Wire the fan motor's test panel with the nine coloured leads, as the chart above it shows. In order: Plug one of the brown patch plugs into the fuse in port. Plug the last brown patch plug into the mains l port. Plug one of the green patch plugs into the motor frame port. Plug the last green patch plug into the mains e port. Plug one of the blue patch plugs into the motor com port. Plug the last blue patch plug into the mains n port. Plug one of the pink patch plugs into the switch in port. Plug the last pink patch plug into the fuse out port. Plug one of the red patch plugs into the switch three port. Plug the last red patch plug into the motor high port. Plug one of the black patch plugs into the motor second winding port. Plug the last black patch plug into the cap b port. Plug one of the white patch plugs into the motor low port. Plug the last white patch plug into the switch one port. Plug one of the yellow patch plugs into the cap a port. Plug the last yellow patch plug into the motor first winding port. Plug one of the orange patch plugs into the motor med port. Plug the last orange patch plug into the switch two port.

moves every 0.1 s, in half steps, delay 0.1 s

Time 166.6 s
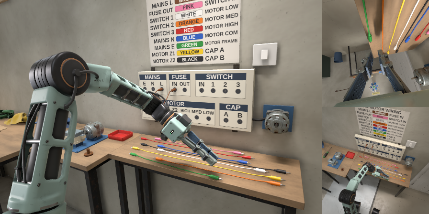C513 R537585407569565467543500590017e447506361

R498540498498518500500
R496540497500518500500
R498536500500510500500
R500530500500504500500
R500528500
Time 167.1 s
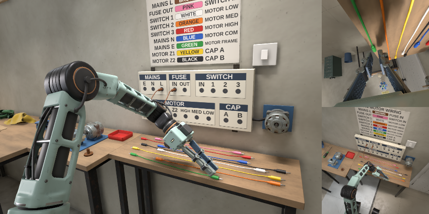C513 R537594407565564459554500584017e449512370

R500524500
R500514500
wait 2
R498506500500500502491
R498506500500500502491
R500506500500500502491
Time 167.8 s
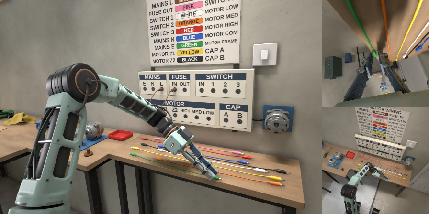C513 R537597407565564459554500584017e449512371

hold
R501506504500498502494
R500506502500500500494
R500506502500500500494
hold
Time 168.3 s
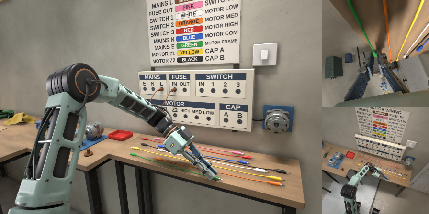C513 R537597407565564458554500584010e449512371

hold
hold
R497484506502496502500
R492462511502492502500
R476448522500482500500
R461452540500472500500
